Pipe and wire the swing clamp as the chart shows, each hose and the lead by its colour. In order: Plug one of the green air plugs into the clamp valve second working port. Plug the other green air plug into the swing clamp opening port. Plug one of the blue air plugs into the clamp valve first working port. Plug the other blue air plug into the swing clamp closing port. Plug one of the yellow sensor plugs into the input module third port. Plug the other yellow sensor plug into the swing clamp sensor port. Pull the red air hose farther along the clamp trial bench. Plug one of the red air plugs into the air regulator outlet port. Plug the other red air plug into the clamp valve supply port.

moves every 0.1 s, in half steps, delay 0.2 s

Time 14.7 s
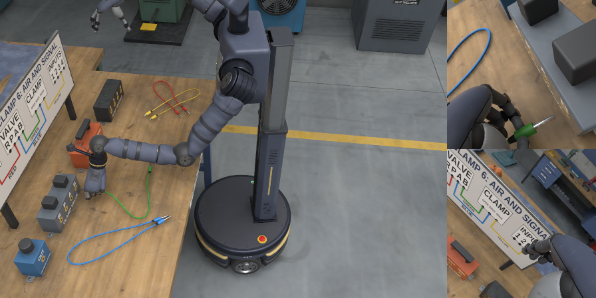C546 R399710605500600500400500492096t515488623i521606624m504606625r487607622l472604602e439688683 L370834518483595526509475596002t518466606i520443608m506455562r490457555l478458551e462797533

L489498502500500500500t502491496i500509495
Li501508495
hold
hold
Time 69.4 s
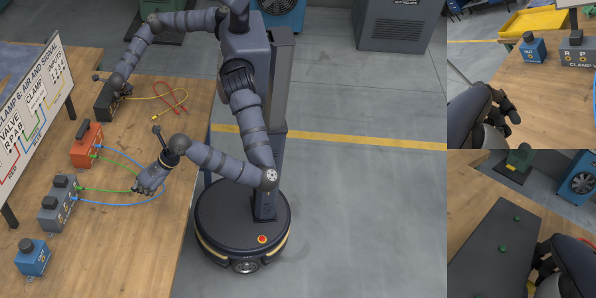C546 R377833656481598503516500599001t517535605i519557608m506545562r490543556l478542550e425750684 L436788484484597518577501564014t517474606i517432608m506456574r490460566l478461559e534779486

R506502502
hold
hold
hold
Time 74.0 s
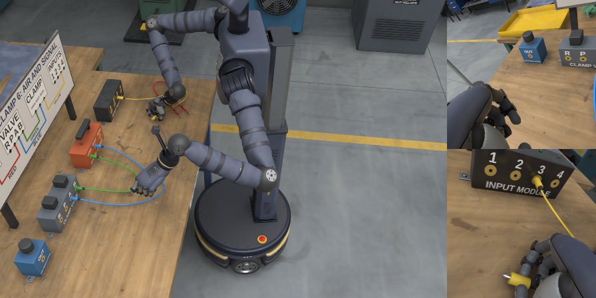C546 R420844632483597482425500566001t517535605i520557607m506544570r490540562l479539556e425753685 L435788484484597518577501564014t517474606i517432608m506456574r490460566l478461559e534779486

R490442483491514491500t501509496i502490495m500500497r500500497l500500498 L500500500
R483434468485526484500t501506497i502492496m500500497l500500498
R477438456480534480500t501508496i502491495m500500497r500501497l500500498
R473448448477536481500t501511495i502489494m500500497l500501498
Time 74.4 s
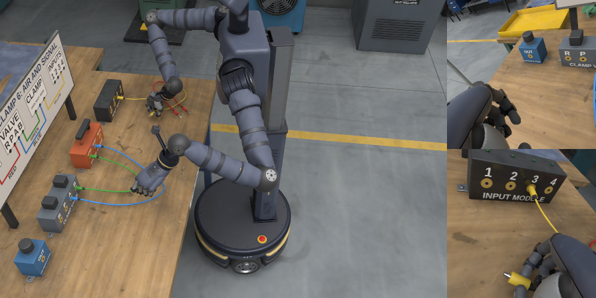C546 R418832628487597477433509574001t518535606i519558608m507544566r490540559l479540553e425745687 L435788484484597518577501564014t517474606i517432608m506456574r490460566l478461559e534779486

R472462443475538484500t502513493i502487492m500501498
R472476440473538486500t502514492i502486491r499501499
R470488436471538486500t503516491i503485490l500501500
R470494432469538488500t503517491i504484490r499501499
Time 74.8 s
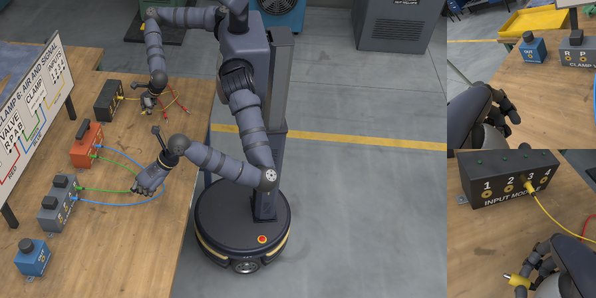C546 R412823615491592462459531586001t517535605i518557607m507545563r490541557l479541551e424745685 L435788484484597518577501564014t517474606i517432608m506456574r490460566l478461559e534779486

R469500431470536491500i503484490r500502499
R469506431470536493500t503516491
R472512433470538498500
R472520436468538499500
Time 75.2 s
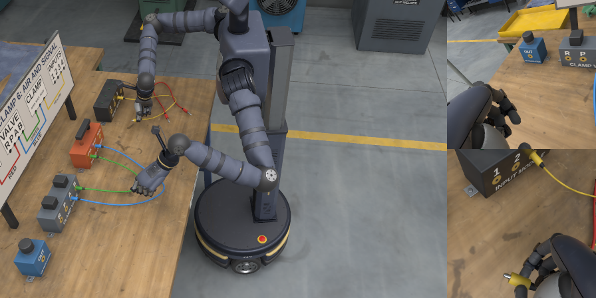C546 R405823599484582446488553584001t517535605i519557607m507545563r490543556l478542551e424751679 L435788484484597518577501564014t517474606i517432608m506456574r490460566l478461559e534779486

R467528447473532500500
R461534462479524502500
R460532481486514502500
R462524495494506501500
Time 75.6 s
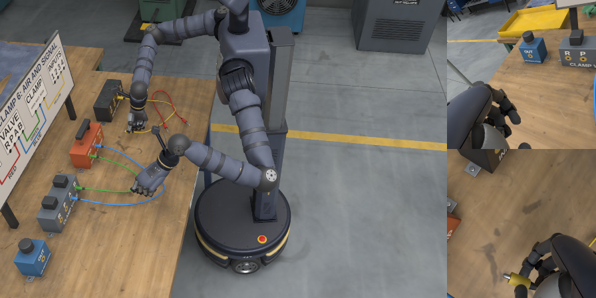C546 R396829586469570435509570571001t517535605i519557607m507545563r490543556l478542551e425760673 L435788484484597518577501564014t517474606i517432608m506456574r490460566l478461559e534779486

R466518503
R471516506t503513493i502487492m500500499l500500499
R481510506t502509496i501491495r500500499l500501499
R492502501t502506497i501493496
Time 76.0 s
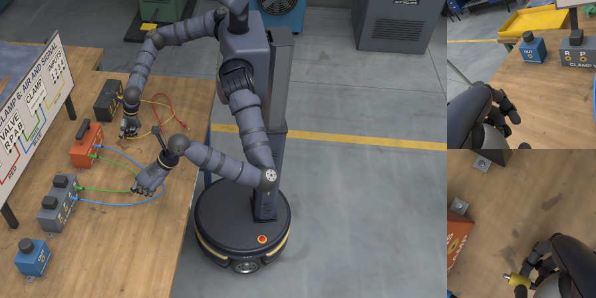C546 R389833586468569435509571570001t518535605i519557607m507545563r490543556l478542551e426762671 L435788484484597518577501564014t517474606i517432608m506456574r490460566l478461559e534779486

Ri501493497
hold
hold
R478500504500504500500
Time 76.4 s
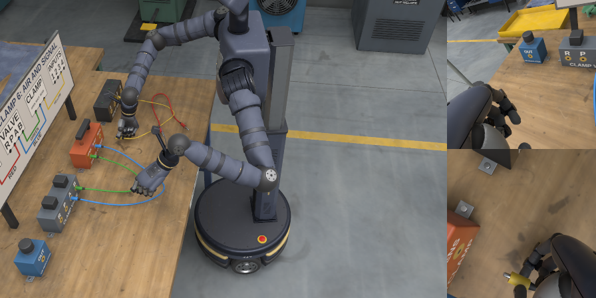C546 R388833586468569435509571570002t518535605i518558608m507545562r490543555l478543550e426762670 L435788484484597518577501564014t517474606i517432608m506456574r490460566l478461559e534779486

R453500508500506497500
R440498508500506497500
R438498507500506497500
R454498506500504497500
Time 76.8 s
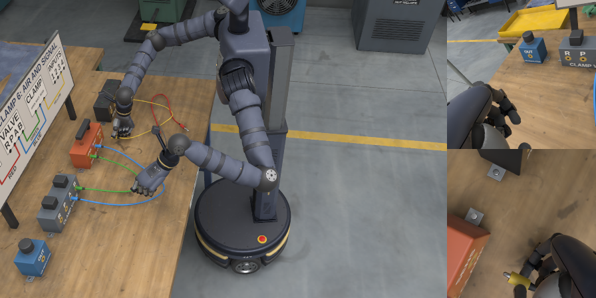C546 R380833587467569436513571570002t519535605i518558608m507545562r490543555l478543550e426762668 L435788484484597518577501564014t517474606i517432608m506456574r490460566l478461559e534779486

R473500503
R484500501t500506497r500500501l500499501
R488498499i502492495
R484498501t501508497i502490494
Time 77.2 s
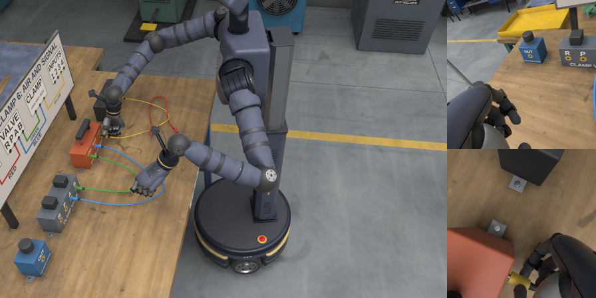C546 R372833588467570436515571569002t518535605i518558608m507545562r490543555l478542550e426762665 L435788484484597518577501564014t517474606i517432608m506456574r490460566l478461559e534779486

R480500500t502510496i502488493
R476498500t503511495i503487492
R476498500t503513494i503485491
R477498501t504514493i504483490
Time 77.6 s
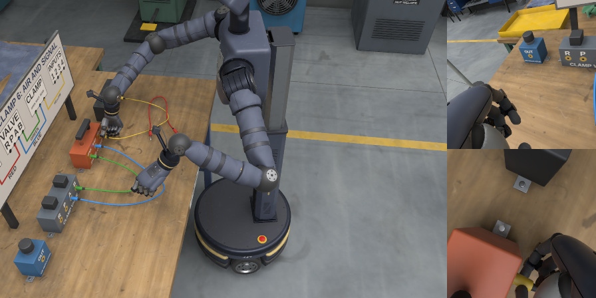C546 R370833587467570436515571569001t517535605i518558608m507545562r490543556l478542551e426762662 L436788484484597518577501564014t517474606i517432608m506456574r490460566l478461559e534779486

R477496501t504515493i504483489
R476496502t504515492
hold
R479496502
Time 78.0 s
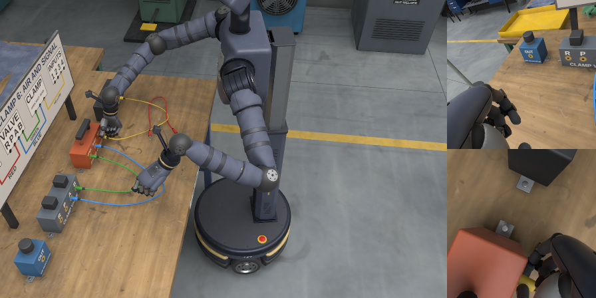C546 R370833587467570436515571569000t516537604i518559608m507545562r490543556l478542551e426762661 L436788484484597518577501564014t517474606i517432608m506456574r490460566l478461559e534779486

hold
R479496505
R480494510
R481492516
R484492515
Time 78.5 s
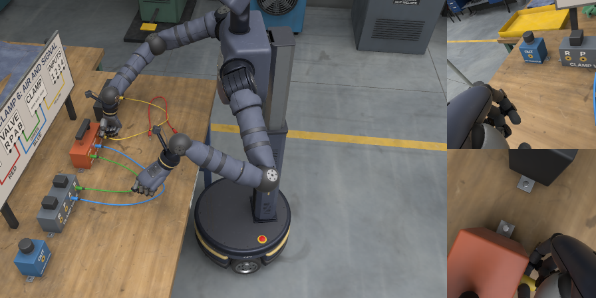C546 R369833587467569436515571569000t515537603i518559608m507545562r490543556l478542551e426762662 L436788484484597518577501564014t517474606i517432608m506456574r490460566l478461559e534779486

R487492515
hold
hold
hold
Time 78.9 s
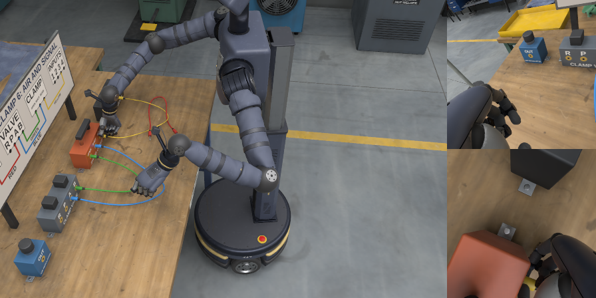C546 R369833588467569436515571569000t515537604i518559608m507545562r490543556l478542551e425761663 L436788483484597518577501564014t517474606i517432608m506456574r490460566l478461559e534779486

R492496511
R497498508
R504500505
R506500505
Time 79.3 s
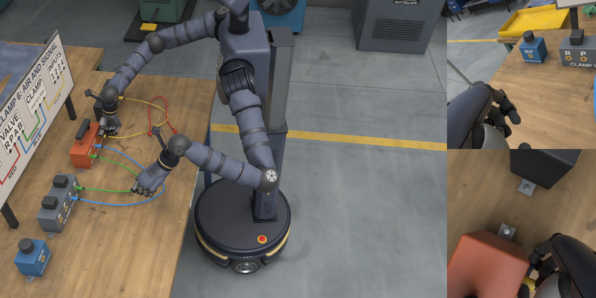C546 R369833588466569436515571569000t516537604i518559608m507545562r490543556l478542551e426761663 L435788483484597518577501564014t517474606i517432608m506456574r490460566l478461559e534779486

R506500505
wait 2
R504500505t501508496i502491495
R502500504t499500500i500499500
Rt500499500i500501500
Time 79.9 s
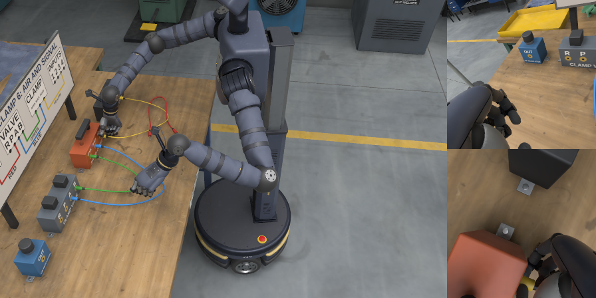C546 R369833588466569436514571569000t517536605i518558608m507545562r490543556l478542551e426761664 L435788483484597518577500564014t517474606i517432608m506456574r490460566l478461559e534779486

R499498504t500497500i499502499
R499498504t501496500i500503499
R501496506t500493501i499508499m500499503r500499502l500500501
R508488513t500492502m500499506r500500504l500500503
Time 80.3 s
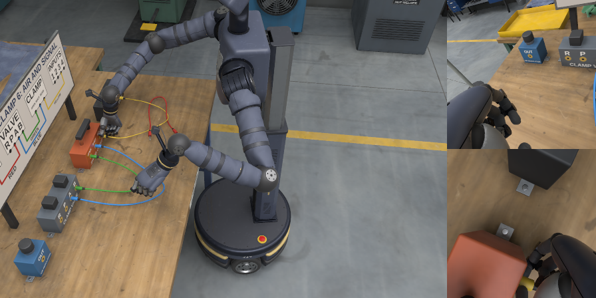C546 R369833588466569436515571569004t516533605i518560608m507545562r490543556l478542551e426761664 L435788484484597518577501564014t517474606i517432608m506456574r490460566l478461559e534779486

R515478521t500496501m500500507r500499504l501498505
R527466534506500499500i500501500m500500506r500497504l502497504
R542454545511500498500m500500506r500497504l501498504
R559446555517500497500r500499505l501499504
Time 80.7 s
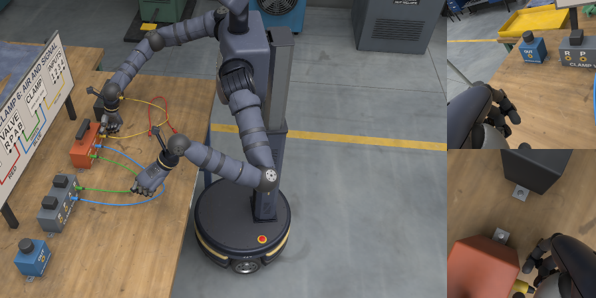C546 R372829592466570437515570570015t516526607i517568608m507544568r490542560l478540555e425758671 L435788484484597518577501564014t517474606i517432608m506456574r490460566l478461559e534779486

R572446564522500496500m500500503l500500503
R577454575526500494500r500500502e502456556
R577466585529500494500r500500501e504456552
R574480593528500496500e510470554
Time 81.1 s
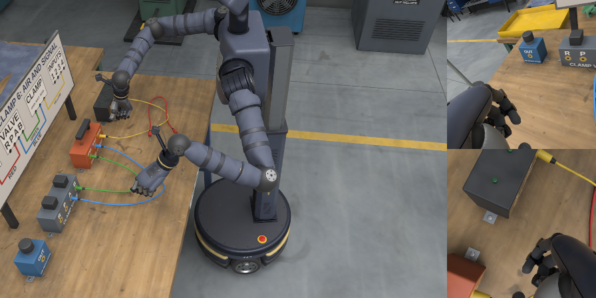C546 R386818606467579447516559579014t517527606i517567608m507544573r490540565l479539559e425750684 L435788484484597518577501564014t517474606i517432608m506456574r490460566l478461559e534779486

R569492596526500494500e515478558
R567498598526500494500e517484555
R567500598528500496500
R567504598528500496500
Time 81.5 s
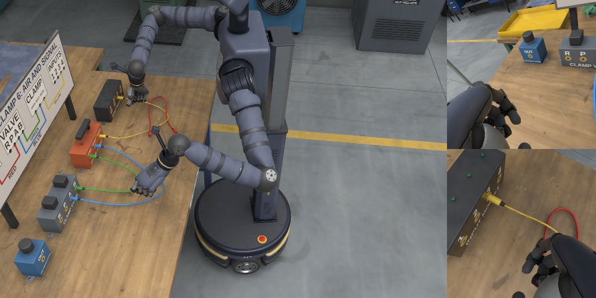C546 R401815627470589464518542589014t517527606i517567608m507544574r490540566l479539559e428744696 L435788484484597518577501564014t517474606i517432608m506456574r490460566l478461559e534779486

R567510598528500496500
R567524595529500494500e519496536
R566540590529500494500e510492520
R557550578525500496500e509508511
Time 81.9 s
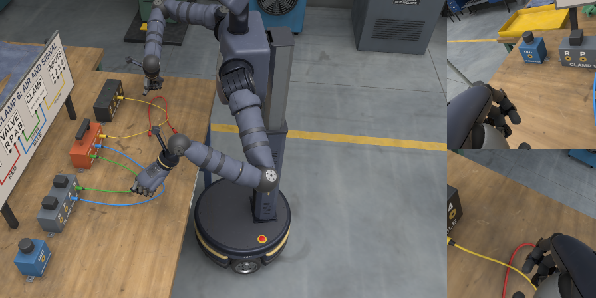C546 R417816649472595483518522596014t517527606i517567608m507544574r490540566l479539559e433743707 L435788484484597518577501564014t517474606i517432608m506456574r490460566l478461559e534779486

R550552564522500496500e507522507
R539544548518500496500e506528502
R527532532514500498500e503524500
R513518517e501514498
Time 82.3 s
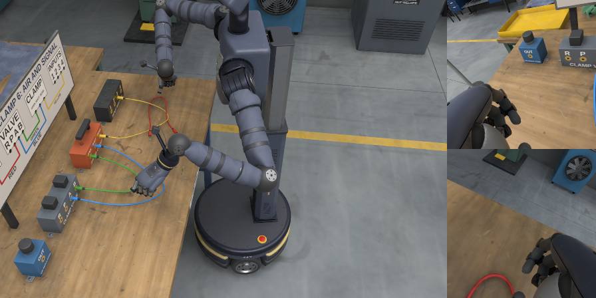C546 R430828667476597502518503598014t517527606i517567608m507544574r490540566l479539559e434746709 L435788484484597518577501564014t517474606i517432608m506456574r490460566l478461559e534779486

Re498500499
hold
hold
R483516500t500501500i500499500
